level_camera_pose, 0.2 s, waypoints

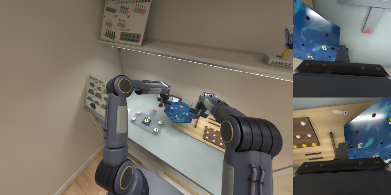R 351 585 450, 4 98 19, -85 -6 53, 0. L 159 584 569, 21 95 22, -85 7 52, 0. Base. Head 32 41. Camera 696, 0 66 75, 100 0 0
R588646362504598519415494553000 L540646392521595522415507552000 B500500500 E500500

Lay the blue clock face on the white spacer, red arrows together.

R575646362503598519415493552000 L529646390522595521415508552000
